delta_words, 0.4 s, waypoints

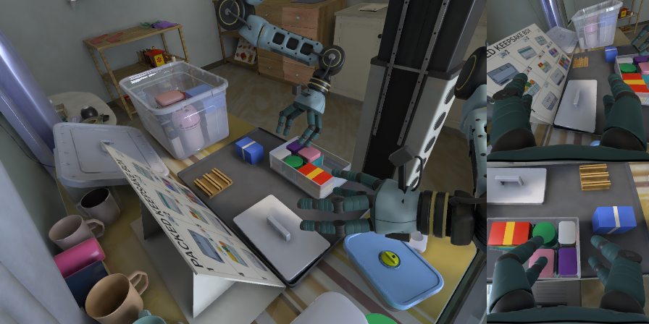R 94 422 614, -51 77 -39, -60 0 80, 67, tips 19 -42 132, 19 41 132, -19 41 131, -19 -41 132. L 99 336 296, -80 28 54, 60 28 75, 112, tips 19 66 131, 19 -66 131, -19 -66 131, -19 66 131. Base. Camera 513, -8 63 77, 99 12 0

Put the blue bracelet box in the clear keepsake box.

R left 142 up 6 away 29 tipaway 0 open 23t500489500i500512500m500512500r500488500 L right 0
